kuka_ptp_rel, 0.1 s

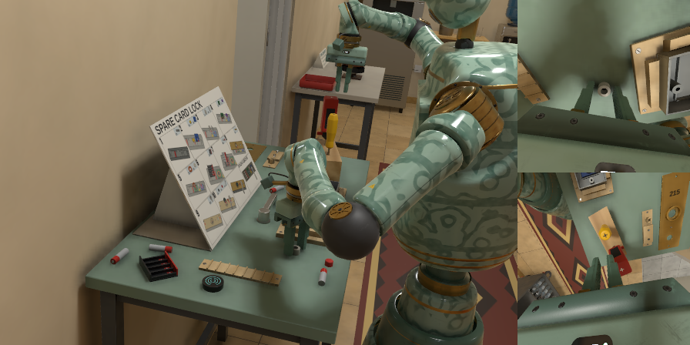R joints 136 75 -107 129 153 -123 7, 346 -323 271, 0 0 -100, 100 0 0, 13. L joints 52 50 -68 127 99 -117 80, 354 201 16, 0 0 -100, -49 -87 0, 34. Torso joints 323. Base. Camera 208 1251 613, 21 -90 -37, -96 -26 8

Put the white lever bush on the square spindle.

L: GRIP(13.4)
